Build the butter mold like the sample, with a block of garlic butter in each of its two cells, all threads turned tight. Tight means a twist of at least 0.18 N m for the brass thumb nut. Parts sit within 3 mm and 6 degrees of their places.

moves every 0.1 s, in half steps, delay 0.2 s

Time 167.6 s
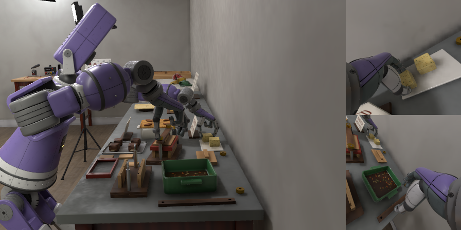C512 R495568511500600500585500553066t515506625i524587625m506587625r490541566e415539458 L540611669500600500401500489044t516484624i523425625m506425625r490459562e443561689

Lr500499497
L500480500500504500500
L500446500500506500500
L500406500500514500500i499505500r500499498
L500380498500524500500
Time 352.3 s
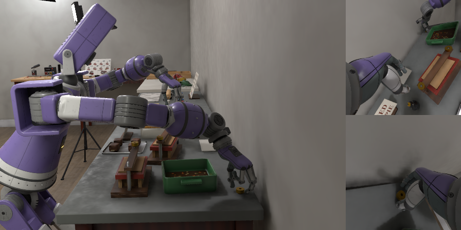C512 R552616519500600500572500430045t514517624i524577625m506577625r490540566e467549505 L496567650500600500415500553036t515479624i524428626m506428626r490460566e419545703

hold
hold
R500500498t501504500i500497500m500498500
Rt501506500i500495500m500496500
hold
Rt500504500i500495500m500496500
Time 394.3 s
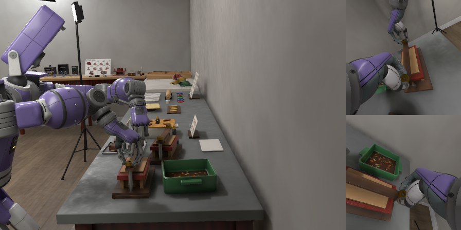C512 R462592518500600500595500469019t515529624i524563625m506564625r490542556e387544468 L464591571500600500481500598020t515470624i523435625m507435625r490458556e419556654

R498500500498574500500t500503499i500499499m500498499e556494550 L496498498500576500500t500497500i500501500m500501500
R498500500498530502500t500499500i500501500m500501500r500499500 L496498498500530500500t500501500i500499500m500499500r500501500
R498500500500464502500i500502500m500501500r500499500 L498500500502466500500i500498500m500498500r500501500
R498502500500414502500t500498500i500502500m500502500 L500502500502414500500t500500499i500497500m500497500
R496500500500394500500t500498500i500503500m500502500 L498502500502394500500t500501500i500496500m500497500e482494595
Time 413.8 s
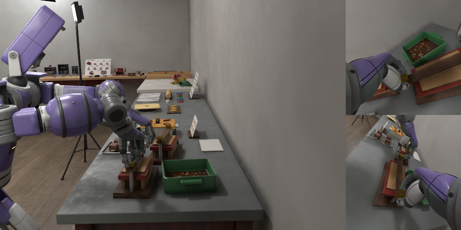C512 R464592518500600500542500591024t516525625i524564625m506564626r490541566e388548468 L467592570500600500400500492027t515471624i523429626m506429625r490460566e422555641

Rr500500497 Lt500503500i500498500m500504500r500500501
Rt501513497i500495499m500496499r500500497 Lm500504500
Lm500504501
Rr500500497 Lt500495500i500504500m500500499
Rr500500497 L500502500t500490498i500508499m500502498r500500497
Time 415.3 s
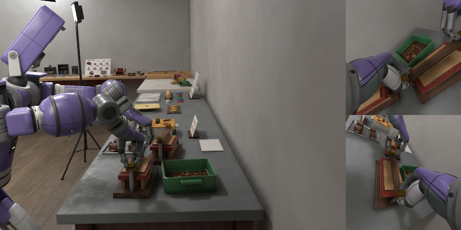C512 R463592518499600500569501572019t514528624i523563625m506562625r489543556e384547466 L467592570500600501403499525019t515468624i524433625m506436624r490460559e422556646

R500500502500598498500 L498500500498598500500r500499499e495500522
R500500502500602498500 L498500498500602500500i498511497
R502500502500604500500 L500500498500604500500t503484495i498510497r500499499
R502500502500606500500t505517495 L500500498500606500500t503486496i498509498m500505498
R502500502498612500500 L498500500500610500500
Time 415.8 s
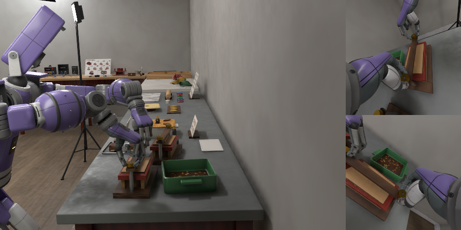C512 R463593518500600501600500493019t513528624i523563625m506562625r489543556e383545465 L467592570500600501458499591019t514469624i524434626m506436625r490458557e419557654

R502498502498616500500e583492565 L498500500500614500500t502486496e518476401
R500498502498586500500 L496498500500586500500t502487496i499509497m500504498
R500500500500496500500t509517495m499491496 L500500500500496500500
hold
Li499508498m500503499
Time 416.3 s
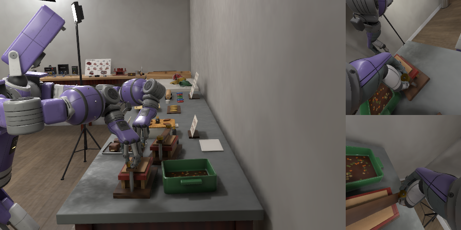C512 R464592518501600501563500423019t513529624i523562624m507565625r489543556e400544478 L467592570501600500537500593019t515469624i523434626m506436624r490457556e423555636

Rt502515496
hold
Rt502514497m500492497 Lt502488497i499508498
Rt501506499i500498500m500496499 Lt501495499i499504499m500502500
Rt500500499i500501500m500501500 Lt500501500i499500500m500500499
Rt500499500 Lt500501500i500499500m500499500
Rt500499500i500502500m500502500 Lt500502500i500498500m500498500
Rt501499500i500503500m500502500 Lt500502500i500498500m500497500
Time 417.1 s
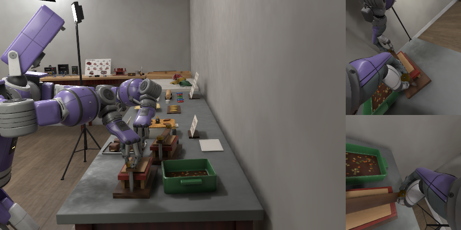C512 R463592518500600501575501434020t517528624i523562625m506564625r489543556e397545475 L467592570501600500521500598020t515469624i524434626m506436625r490457556e422556641

Rt501497500i500504500m500504500 Lt500504500i500496500m500496500
hold
Rt500498500i500502500m500503500r500499501 Lt500504500i500498500r500501504
Rt499499500i500502500m500502500r500498505 Lt500503500m500498501r500502506
R500500500500498500500t498499500i500503501r501497507 L500500500500498500500i500501500r500502508
R500500500500470500500m500501500r501498507 L500500500500470500500
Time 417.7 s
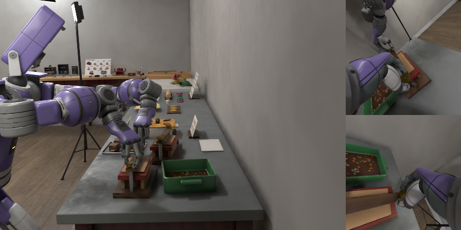C512 R464593518500600501575501434029t517524624i523567625m506569625r489543556e397545475 L467592570501600500521500598031t515475624i524428626m506431625r490458558e422556641

R500500500500430500500r500499505 L500500500500430500500r500500504
R498500498500404500500r500500503 L498500500500404500500
R496498500500396500500r500500502 L496498498500398500500
R498500498502394500500e445504468 L496498498500396500500r500500501
R500500498502398500500 L498500498498398500500
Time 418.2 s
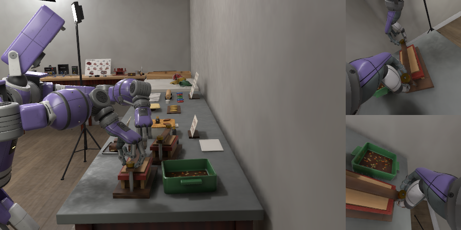C512 R463593518499600501597501477032t515523624i523570626m506570625r490540565e389546469 L467592570501600501473499596032t515477624i524429626m506429626r490459565e420557650

R500498498502402498500 L500500500498402500500
R500498500502404498500 L500498500500402500500
R502500498502402500500t500505500i501494500m500496500 L500498498500400500500t500495500i500506500m500506500
R502500498500400500500e539504522 L500500498500400500500
R502500502500412500500i500494500m500496500 L502500498500414500500i500507500m500506500
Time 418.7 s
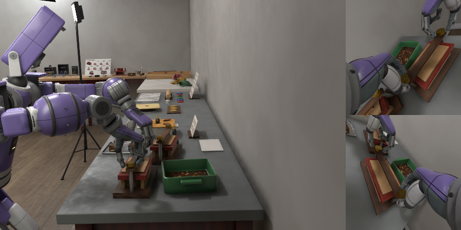C512 R463592518499600500584501554032t515523624i523570626m506570625r490540566e381548464 L467592570500600501412500547032t515477624i524429626m506429626r490460566e420552652

R500498504500446500500t500504500i500496500m500496500 L502500500500446500500t500499500i500502500m500501500
R498502502498478502500t500501500i500498500m501500500 L500502500502478502500t501495499i500502499m500501499r500500499
R500500500t500506499i499496499m500499500r500500499 Lt502490497i499503498m500503498r500500497
Rt501510497i499494498m500497499r500500497
Rt501512496i499493497m500495498 L502500500500500500500t501490498i499505499m500504499r500500497
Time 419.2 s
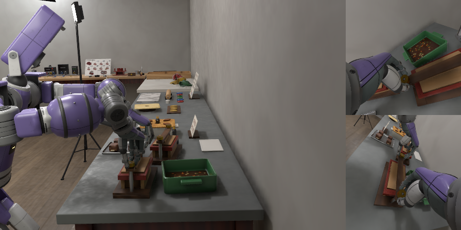C512 R463592518498600499540502592023t515527625i524565626m506565625r490540566e389549469 L467592570499600501400499490023t514474624i524436625m506435625r490459565e423551640

Rm500496498r500500497 Lr500500497
Rt501513497i499491498m500495499r500500497 Lt501490498m500504499
Rt501515497i498490498m500495499 Lt501487497i499505499m500505498r500500497
R500502500t502523493i498486496m499491497r500500497 L500504500t502478493i499509497m499509496r500500497
R500508500t503527490i497484495m499489495r500501497 L500508500t503474491i498512496m499511495
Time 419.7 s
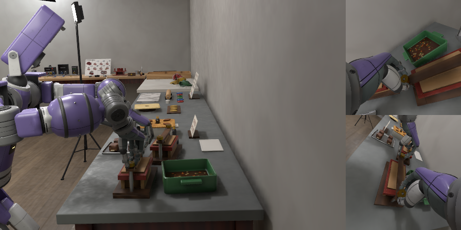C512 R463593518498600499540502592020t515529624i524564625m506564625r490540561e389549469 L467592570499600501400499490021t514473624i523437625m507437625r490459561e423551640

R500512500t503527490m499489495 L502512500t503473490m499511495r500499498
R500514500t503526491m500490496r500501498 L502514502t503472490i498513496m500512495r500499498
Rt503525491r500501498
Rt504524492i498486495m500491497 Lt503473490r500499499
Rr500501499
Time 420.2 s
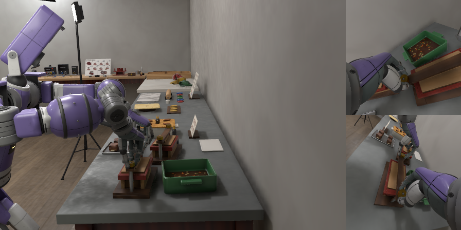C512 R463593518498600499540502592018t514529624i524563626m506563624r490541558e389549469 L467592570500600500400500490019t515471624i523438625m506437624r490459557e423552640

R502514500500502500500t504523492m500492497 L502512500502502502500t503474491i498511496m499511496r499499499
R502514500498518502500t503522493i497487496 L502512500500518502500
R500512498498538502500i497488496r499501499 L500512500500538502500t502475491
R500512498500548502500t504522493 L500512502500550500500
R502512498500552500500t506522493 L502512502500552500500
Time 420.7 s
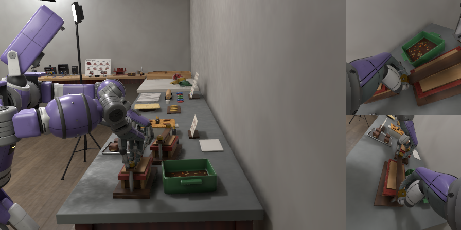C512 R463593518498600499547502588019t514529624i524562625m506562624r490542556e388549469 L467592570500600500400500498019t515471624i523438625m506437624r489457556e423552641

R502512498500552500500 L502512502500552502500
R502512498500554500500t510522493 L502512502500552502500t502476492
R504512498500554502500t513522493 L502512502502552502500
R502512496500552502500 L502512502502550502500
R504512496500542502500t516522493i498491497m499489496 L502514500500540502500
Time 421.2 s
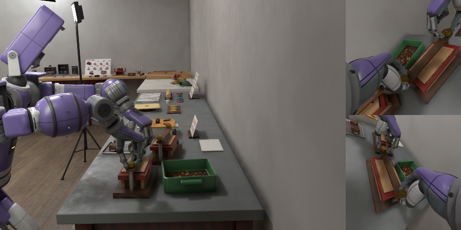C512 R463593518498600500581501559018t507530623i524560625m507564625r489543555e382548465 L467592570501600500409500542019t515471624i523438625m506437624r489457556e421554650

R504512494500530500500 L502514502500528502500
R504512492500522502500t511524492m499488496 L502514502500520502500
R504502498500500500500 L504502498500500500500
hold
Rt512524492i498494498
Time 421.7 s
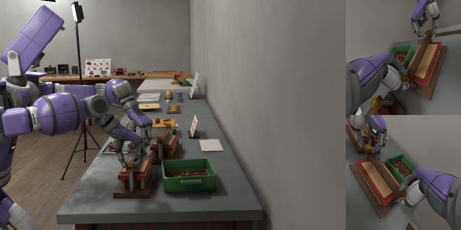C512 R463593519498600501593501536017t512529624i524558624m507565625r489543555e381548464 L467592570501600500424500565019t515471624i523438625m506437624r489457556e420555654

hold
hold
Rt510523492 Lt501476492i499510497m500510496
Rt505511497i499497499m499494498 Lt500488497i500505498m500505498
Rt499500500i501500500m500500501 Lt500501500i499500500m499500500
Rt499499500i500501500m500501500 Li499499500m500499500
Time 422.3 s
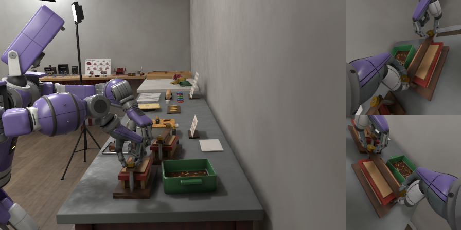C512 R463593519499600501592501540017t514529624i523558625m507564625r489543555e381548464 L467592570501600501422500562019t514472624i523438625m506437625r489457556e420555654

Rt500499500i500502500m500502500 Lt500501500i499498500m500498500
Rt501499500i499503500m500502500 Lt500501500i500498500m500498500
Rt501497500i500504500m500503500 Lt500502500i500496500m500497500
Rt501493500i500513501m500508500r500498504 Lt501507500i500492500m500493500r500501504
Ri500515501m500506500r500499505 Lm500493500r500501505
Rt501497500i500516501r501499505 Lt501503500i501495500r500500506
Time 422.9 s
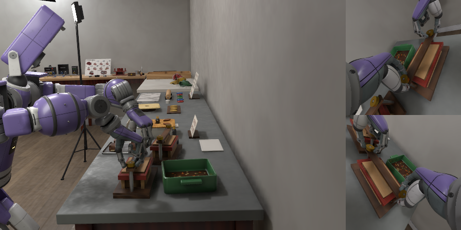C512 R463593519498600501592501539024t514525625i523561624m507567625r489543555e381548464 L467593570501600501422500562025t514475624i523435625m506434625r489457556e420555654

Ri500512500r501499506 Li501498500r501501506
Ri500501500m499500500 Lt500499500
Ri500496500r500499505 Lr501502504
Lr500501502
Ri500497500
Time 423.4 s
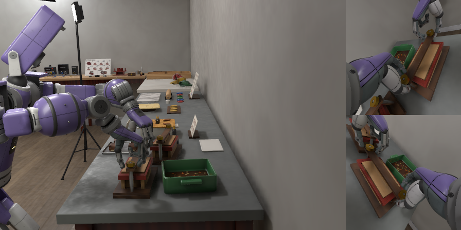C512 R463593519498600501592501539040t515520625i524577625m507573625r490541564e381548464 L467593569501600501422500562037t515480624i524428625m506427625r490459564e420555654

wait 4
R498502500
hold
hold
Rt500501500m500499500 L500500500500498500500
Rt500502500 L500500500500484500500t500498500
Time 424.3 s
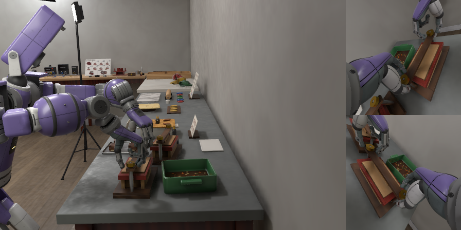C512 R463594519498600501592501539038t515520625i523573625m506573625r490541566e381548464 L467593569501600501422500562037t515479624i524428625m506427625r490460566e420555654

R500498498t501507499i500498500m500497499r500500499 L498500500500468500500t500493499i499502500m500502500r500500499
Rt500501500i500501500m500499500r500499500 L498500500500460500500t500499500i499500500m500500501r500499500
R502496498t500505499i500498500m500497499r500500499 L500498500500458500500t500495499i500502500m500502500r500500499
R502496498t500498500m500500501r500500501 L500498502502458500500t500502500i500501500m500501500r500500501
L500500500502460500500t500497500r500501500
